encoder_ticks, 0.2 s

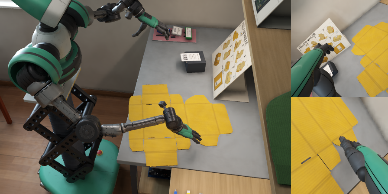R joints 47 18 -30 65 42 -75 -14, 596 -165 871, -21 -7 -98, 83 51 -22, 28, tips 55 104 75, 26 141 101, 4 153 102, -18 145 97, -39 120 89. L joints 48 57 -20 133 59 -105 47, 417 228 1148, 0 0 -100, -100 0 0, 96, tips 15 36 106, 21 -129 107, 4 -130 108, -13 -131 105, -31 -125 83. Torso joints 322. Base. Camera 584 -1052 2000, -11 71 -70, 99 14 -1
2582,2257,1709,2784,2522,1190,1891,28,55,104,75,26,141,101,4,153,102,-18,145,97,-39,120,89,2597,2692,1819,3557,2716,853,2581,96,15,36,106,21,-129,107,4,-130,108,-13,-131,105,-31,-125,83,322,0,0,2048

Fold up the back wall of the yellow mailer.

2576,2247,1736,2769,2526,1163,1894,29,56,103,75,27,143,97,4,154,102,-18,145,97,-40,122,86,2596,2692,1819,3557,2715,853,2581,96,15,36,107,21,-129,107,4,-130,108,-13,-131,105,-31,-124,84,322,0,0,2048
